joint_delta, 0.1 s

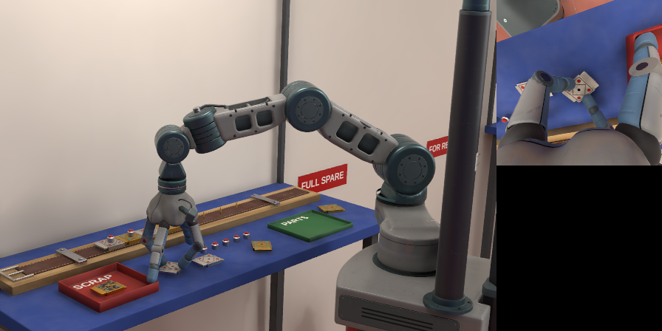R joints 63 -101 52 60 0 68 26, 535 167 21, 0 0 -100, 98 21 0, 25, tips 0 -23 154, 115 0 145, 0 22 154, -114 0 146. Torso joints 555. Base. Camera -378 1567 703, 45 -85 -27, -88 -47 2

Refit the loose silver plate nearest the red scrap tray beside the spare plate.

R496506480500500520508485t500517491i493500505m500471483r506500504 B500500500
